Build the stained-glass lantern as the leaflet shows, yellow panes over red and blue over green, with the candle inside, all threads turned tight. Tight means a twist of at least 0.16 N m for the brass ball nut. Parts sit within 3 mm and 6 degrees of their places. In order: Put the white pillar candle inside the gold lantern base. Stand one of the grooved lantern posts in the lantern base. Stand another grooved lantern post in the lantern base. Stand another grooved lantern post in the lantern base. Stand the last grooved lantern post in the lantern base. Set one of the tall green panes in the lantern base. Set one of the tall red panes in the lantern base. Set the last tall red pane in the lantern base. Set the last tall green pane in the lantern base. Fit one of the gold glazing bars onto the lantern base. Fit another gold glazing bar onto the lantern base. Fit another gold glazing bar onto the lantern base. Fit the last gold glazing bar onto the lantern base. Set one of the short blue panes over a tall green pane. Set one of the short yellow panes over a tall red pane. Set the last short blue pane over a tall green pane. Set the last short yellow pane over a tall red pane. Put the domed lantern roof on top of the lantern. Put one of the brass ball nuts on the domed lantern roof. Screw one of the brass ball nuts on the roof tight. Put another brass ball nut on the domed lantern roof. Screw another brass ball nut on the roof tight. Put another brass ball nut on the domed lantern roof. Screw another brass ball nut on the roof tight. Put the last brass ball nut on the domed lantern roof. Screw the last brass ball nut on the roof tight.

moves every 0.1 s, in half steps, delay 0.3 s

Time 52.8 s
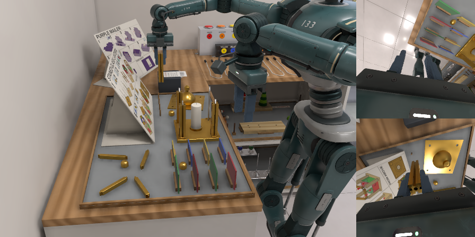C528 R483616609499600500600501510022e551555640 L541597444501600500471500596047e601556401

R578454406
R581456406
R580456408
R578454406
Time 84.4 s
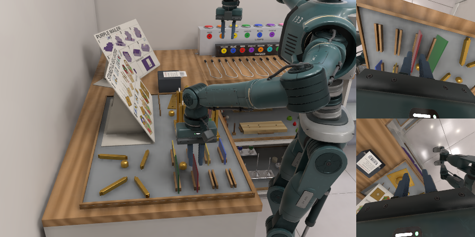C528 R554596637499600500597501475032e621552669 L513647461501600500401501489018e564565413

hold
L500500500500500500482
hold
hold
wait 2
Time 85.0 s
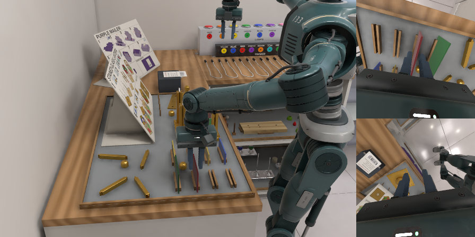C528 R554597637499600500597501475032e621552669 L513649460501600500401501489013e564566413

hold
L500490500
L500474500
L499450502
L500424500
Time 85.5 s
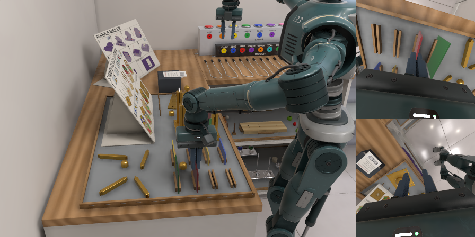C528 R554597637499600500597501475032e621552669 L513649460501600500401501489003e564566413

L502418501
L500436500
L500464500
L500486500
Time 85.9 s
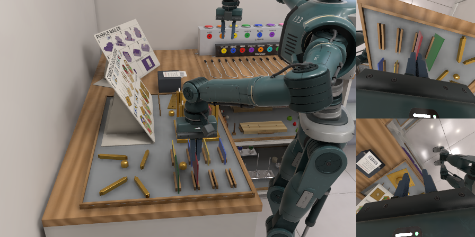C528 R554597637499600500597501475032e621552669 L513636461500600501401501489003e567565411

hold
hold
L500484500
L499464502
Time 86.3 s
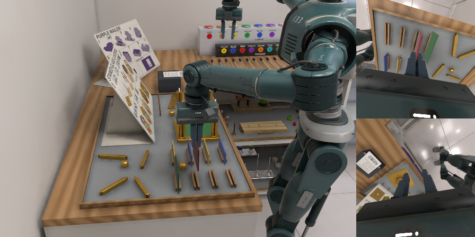C528 R554597637499600500597501475032e621552669 L513630461501600500401501489003e568564411

L497436513
L495414529
L493414558e462464523
L487430584
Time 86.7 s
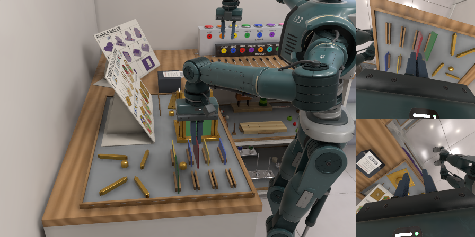C528 R554597637499600500597501475032e621552669 L513626461501600500401501489003e568564411

L484452604
L483472619
L482482623
L482484623e428458586
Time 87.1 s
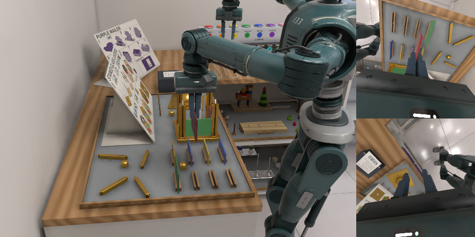C528 R554597637499600500597501475032e621553669 L511610472501600500401501489003e560557416

L483484622
L482482620
L482482620500502500500
L483484619
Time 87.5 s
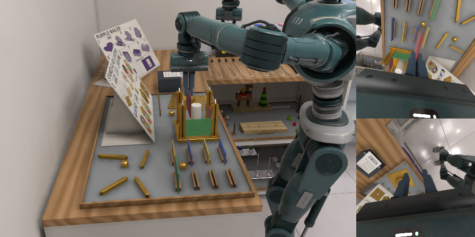C528 R554597637499600500597501475032e621553669 L507604500501600500401501489003e540546437

L486490606e467486594
L487500584e479490575
L492524552502500501500
L496548525
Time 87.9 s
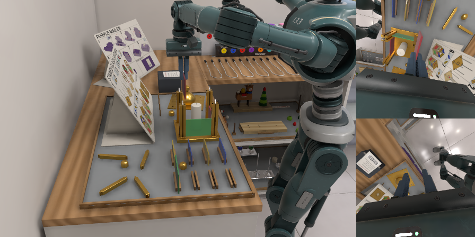C528 R554597637499600500597501475032e621552669 L503601526502600499401501490003e530542459

L497552508
L499540502
L500522500
hold
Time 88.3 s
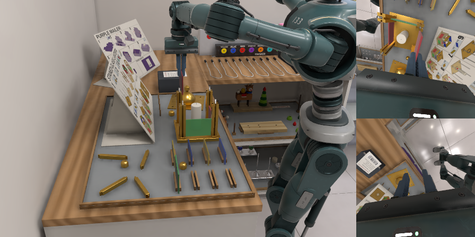C528 R554597637499600500597501475032e621552669 L502606535501600499401501490003e528544466

hold
hold
L500498500
hold
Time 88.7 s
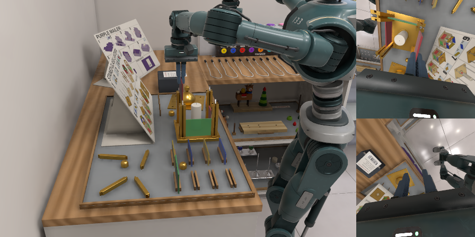C528 R554597637499600500597501475032e621552669 L502611536501600500401501490003e527547466

L500500500
L498502499
L498506499
L500508500
L500510500
L500508500
L500506500
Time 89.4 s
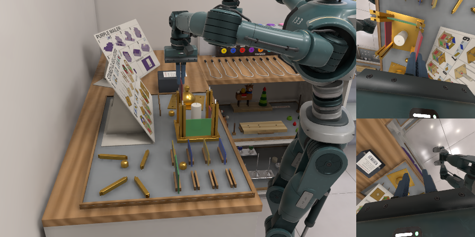C528 R554597637499600500597501475032e621552669 L501612536501600500401501490003e527547466

hold
hold
hold
L501514498
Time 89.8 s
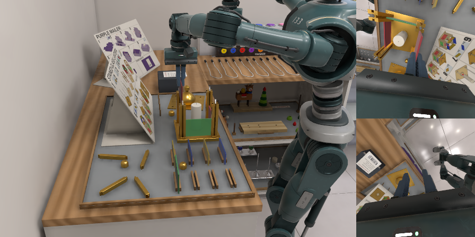C528 R554597637499600500597501475032e621552669 L501614536501600500401501490003e527548466

L501532498
L500558500
L499576502
L500586500
L500584500e494532508
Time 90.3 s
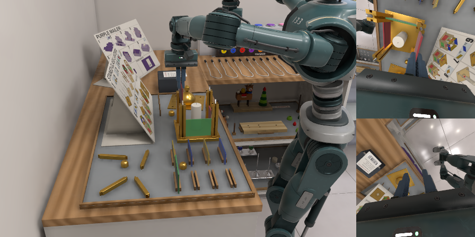C528 R554597637499600500597501475032e621552669 L502618535501600500401501490003e526551467

L501576498
L500562500
L500544500
L500528500
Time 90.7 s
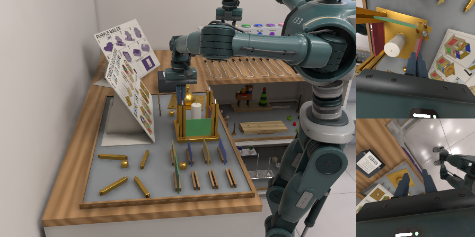C528 R554597637499600500597501475032e621552669 L502636535501600500401501490003e524558469

L500512500
hold
hold
L500500500500498500515
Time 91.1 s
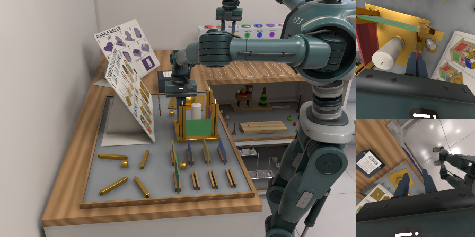C528 R554597637499600500597501475032e621552669 L502645535501600499401501490003e524562470

hold
hold
hold
L500498500
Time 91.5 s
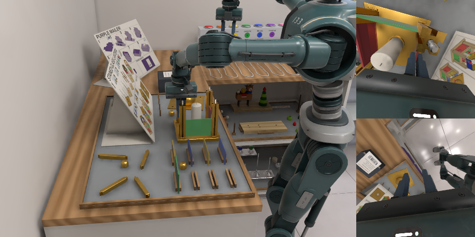C528 R554597637499600500597501475032e621552669 L502645535501600500401501489009e524562470

L500484500
L500466500
L501434498
L501410493
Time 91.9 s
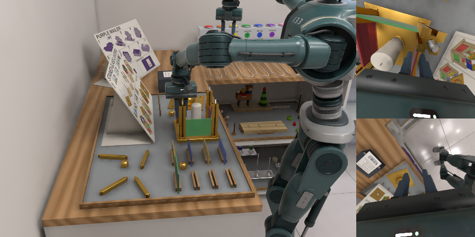C528 R554597637499600500597501475032e621552669 L502645535501600499401501489018e524562470

L498402476
L498412450
L498436422
L497464396e535482413
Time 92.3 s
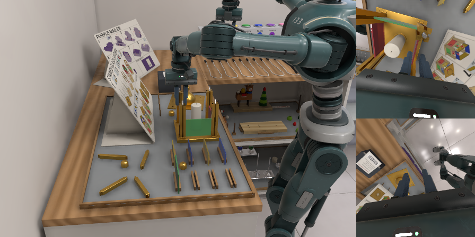C528 R554597637499600500597501475032e621552669 L502629534501600500401501489018e525556467

L496488382
L495502379
L495514379
L495520379
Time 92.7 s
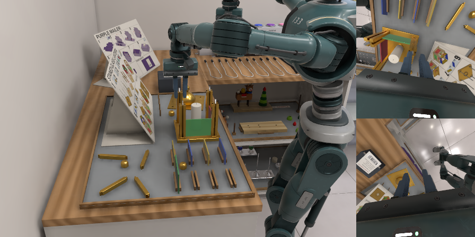C528 R554597637499600500597501475032e621553669 L501618513501600500401501489018e533550447

L497528381
L496534382e559520434
L496538385
L494540391
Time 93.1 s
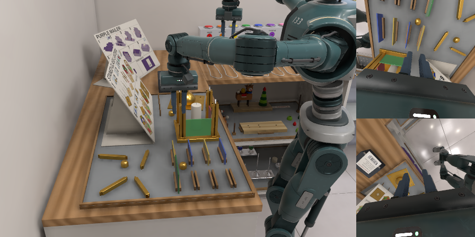C528 R554597637499600500597501475032e621553669 L500621491501600500401501489018e542554433

L496544405
L496546424
L497542455
L499536482
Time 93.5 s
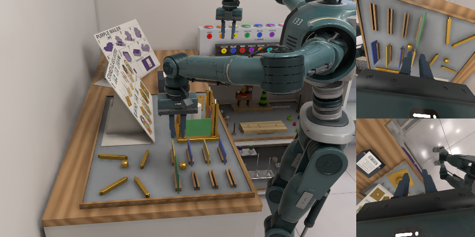C528 R554596637499600500597501475032e621553669 L499630465501600500401501489018e556560418

L500522497
hold
hold
hold
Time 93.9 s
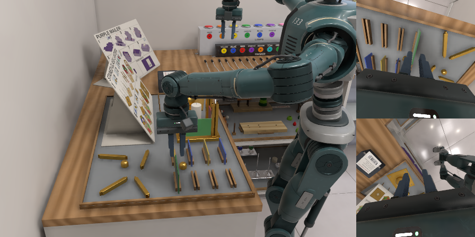C528 R554597637499600500597501475032e621553669 L499637459501600500401501489018e558563417

L500510500
L500522500
L500538500
L500548500
L500544500
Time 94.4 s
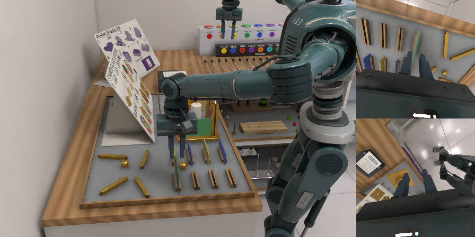C528 R554597637499600500597501475032e621553669 L499640459501600500401501489018e557563417

L499530502
L499514502
hold
hold
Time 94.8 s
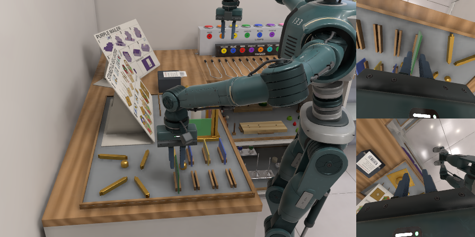C528 R554597637499600500597501475032e621553669 L499648459501600500401501489018e555565418

L501500498500500500482
hold
hold
hold
L500496500
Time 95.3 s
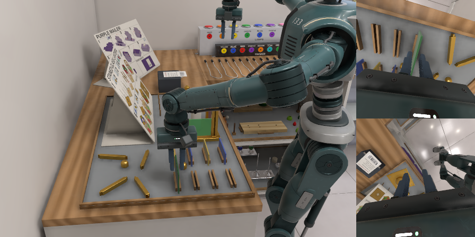C528 R554597637499600500597501475032e621553669 L499649459501600500401501489009e555565419

L500484500e505490497
L499464502e505488497
L502436501e515484491
L500416500e520482488
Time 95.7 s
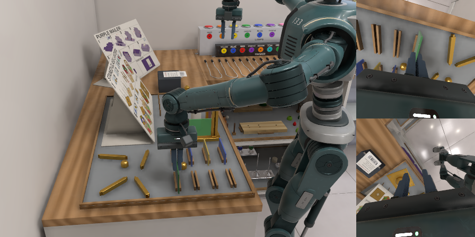C528 R554597637499600500597501475032e621553669 L499648459501600500401501489003e555565418

L500424500
L500450500
L500478500
L499492502
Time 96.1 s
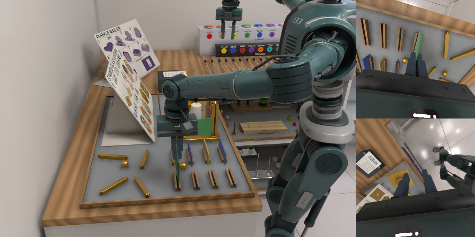C528 R554597637499600500597501475032e621553669 L499637459501600500401501489003e558562417

hold
L500500500
L502500501
L503494512500506500500
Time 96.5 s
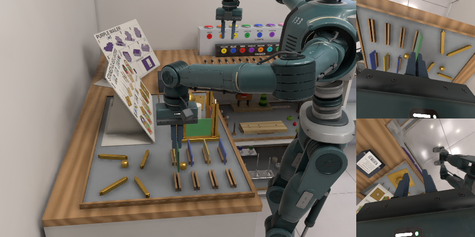C528 R554597637499600500597501475032e621552669 L499630459501600500401501489003e559561416

L505486532500516500500
L510474561500530500500
L515466588500542500500
L517458605500550500500
L519456612500554500500e450466547
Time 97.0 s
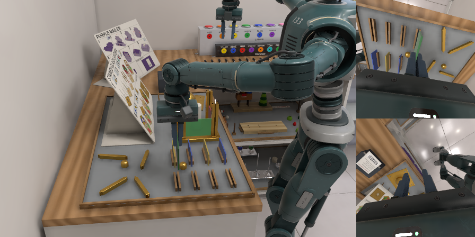C528 R554596637499600500597501475032e621552669 L500629462501600500400501494003e558561417

L520454614500556500500e448460556
L521454613501556498500
L520454614501556498500
L518454613500554500500
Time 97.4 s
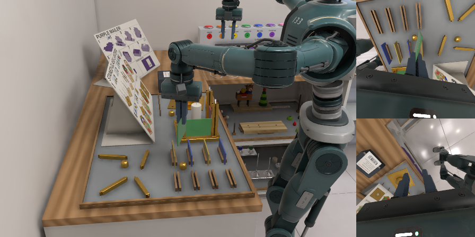C528 R554596637499600500597501475032e621552669 L504619486500600499406501534003e546553428

L518454613500554500500
L520454614502556501500e462468584
L520456614503556500500e467468591
L519456612500554500500
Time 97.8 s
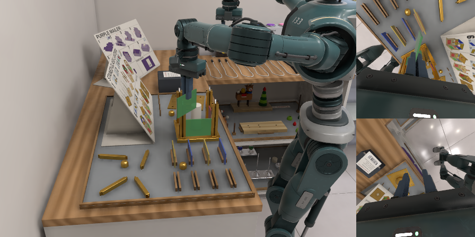C528 R554597637499600500597501475032e621553669 L508609510501600499427501569003e535547444

L518458610500552500500
L517466605500550500500
L515492585501542498500
L510522561502530501500
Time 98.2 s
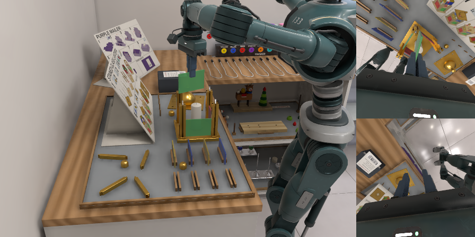C528 R554597637499600500597501475032e621552669 L512600534500600499461501592003e529541464

L506548535502518501500
L503562515500508500500
L502556504e493522505
L500540500e496514502
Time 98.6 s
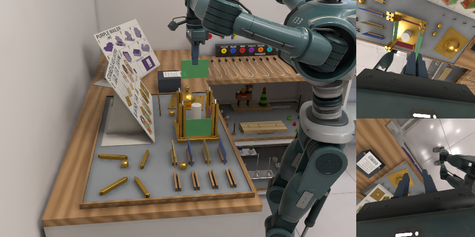C528 R554597637499600500597501475032e621552669 L514600550500600500487500599003e526544477

L500522500e498506499
L500508500
hold
hold
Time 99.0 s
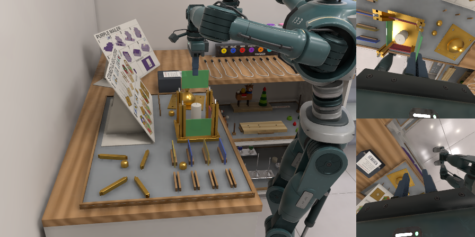C528 R554597637499600500597501475032e621552669 L515611551500600499489501599003e525547478

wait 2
L498500499
L498502499
L498506499
L498508499
L500510500502500501500
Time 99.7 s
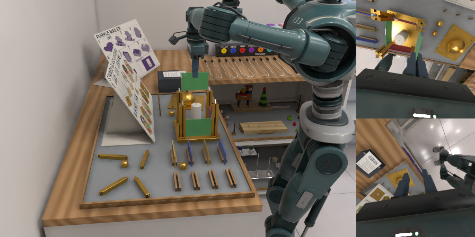C528 R554597637499600500597501475032e621552669 L514611551500600500489501599003e525547478

L500510500
hold
hold
hold
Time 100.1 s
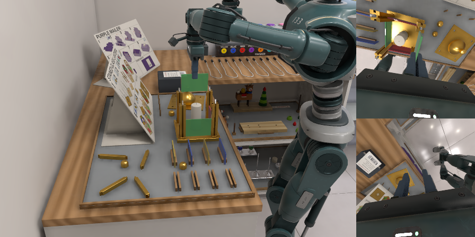C528 R554597637499600500597501475032e621552669 L514613551500600500489500599003e525548478

L500514500
L500534500
L500558500
L500574500
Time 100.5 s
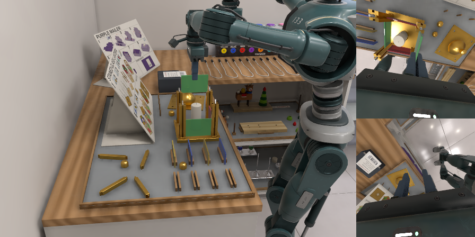C528 R554597637499600500597501475032e621552669 L514614551500600500489500599003e525549478

L500586500
L502586501
L500576500
L500562500e498524509
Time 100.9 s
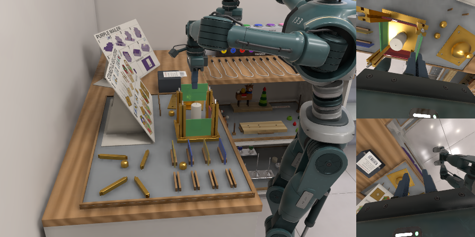C528 R554597637499600500597501475032e621552669 L514625551500600500489500599003e524554478

L500544500
L500526500
L500512500
hold
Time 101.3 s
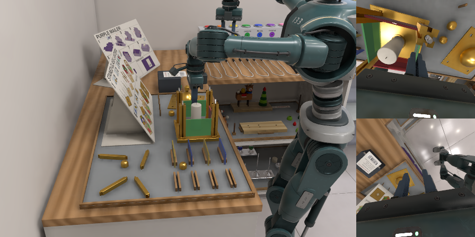C528 R554597637499600500597501475032e621553669 L514643551500600500489500599003e523563481

hold
hold
L500500500500500500521
hold
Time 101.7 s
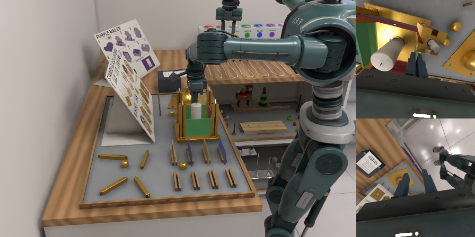C528 R554597637499600500597501475032e621553669 L514645551500600500489500599003e523564481

hold
hold
hold
hold
L500492500
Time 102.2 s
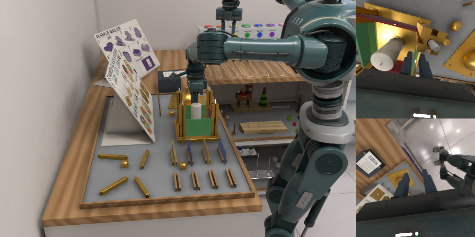C528 R554597637499600500597501475032e621553669 L514645551500600500489500599024e523564481

L500478500
L500450500
L498420499
L490402487500492500500
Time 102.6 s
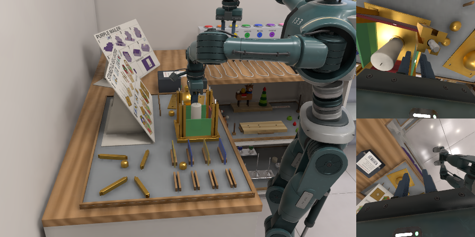C528 R554597637499600500597501475032e621553669 L514644551500600500489500599024e523564481

L479404468498482499500
L464424446498468499500
L448452424500456500500
L436476409500446500500
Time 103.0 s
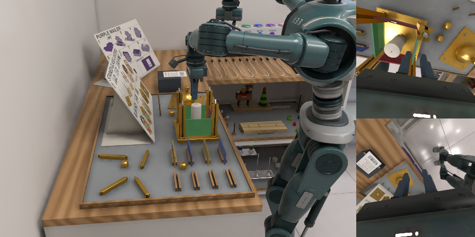C528 R554597637499600500597501475032e621553669 L513627549500600500485500599024e524554476

L432496401500442500500e516496431
L431510400500440500500e517502437
L434520400500440500500e516510444
L435528401498440499500e514516453
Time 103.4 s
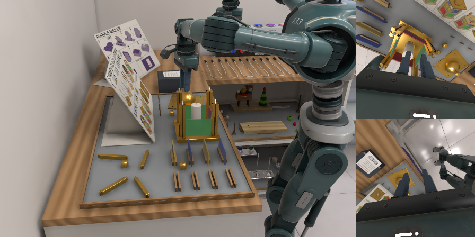C528 R554597637499600500597501475032e621553669 L502618533500600500453500588024e527551462

L434534403500440500500
L434542405500442500500
L437548408500444500500
L444558418500448500500
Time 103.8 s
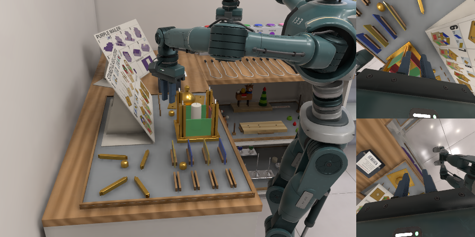C528 R554597637499600500597501475032e621553669 L489621514501600500423501564024e530553453

L457568435499458502500
L470576457499472502500
L481580475500484500500
L491572488500492500500
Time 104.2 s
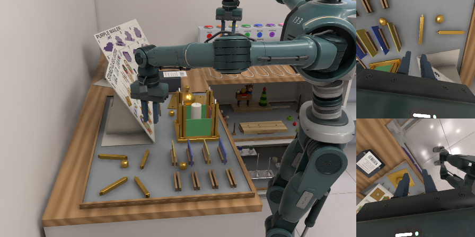C528 R554597637499600500597501475032e621552669 L475633493501600500403501523024e531561448

L497554498
L498532499
L500514500
hold
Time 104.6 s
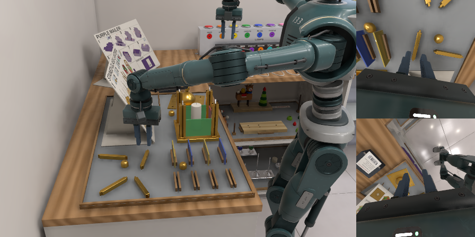C528 R554597637499600500597501475032e621552669 L472649488501600500401501512024e530569450

hold
L499508502
L500520500e497502508
L502534501
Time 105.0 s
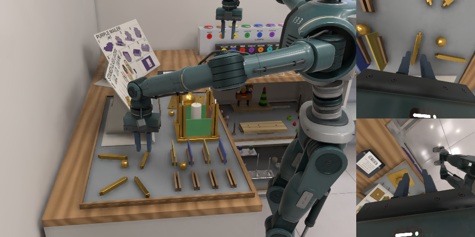C528 R554597637499600500597501475032e621552669 L472652488501600500401501512024e529570450

L500540500
L500538500
L500526500
L500514500
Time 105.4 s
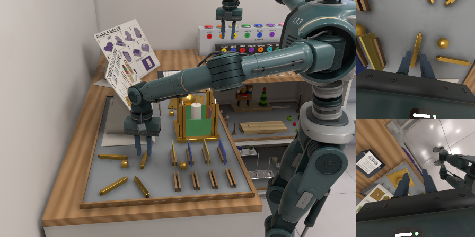C528 R554597637499600500597501475032e621553669 L472657488501600500401501512024e529571451

hold
hold
hold
L500500500500500500476
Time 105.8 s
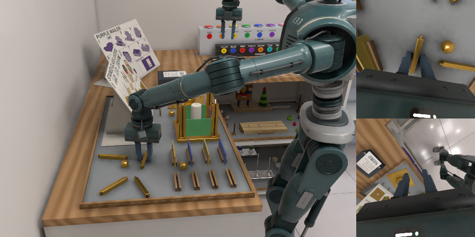C528 R554597637499600500597501475032e621553669 L472662488501600500401501512024e528574453

hold
hold
hold
hold
hold
